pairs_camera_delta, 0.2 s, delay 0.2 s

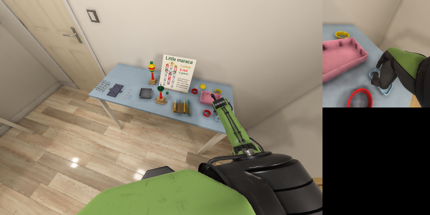R 432 30 815, -4 39 92, 98 -15 10, 7, tips 17 32 106, 18 63 107, 6 43 74, -10 40 66. Base. Head -12 55. Camera 713, 0 -57 -82

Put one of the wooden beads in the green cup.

position x=+1 y=+13 z=+20 rotation rx=-0.2 ry=-2.8 rz=-4.0 grip=+1 thumb thumb_x=+0 thumb_y=-1 thumb_z=+0 index index_x=+0 index_y=+0 index_z=+1 middle middle_x=+0 middle_y=-1 middle_z=+0 ring ring_x=+0 ring_y=+0 ring_z=+0 | base forward=+0 left=+0 turn_left=+0.0
